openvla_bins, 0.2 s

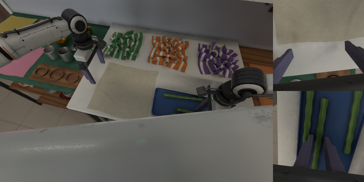R 283 100 524, 0 47 88, 23 -86 46, 26. L -204 -105 609, 0 48 88, -21 86 -46, 127. Base. Head -6 62. Camera 1326, 0 -47 -88

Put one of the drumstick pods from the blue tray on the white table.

128 129 131 128 128 128 52 126 118 129 127 128 128 184 128 128 128 128 128
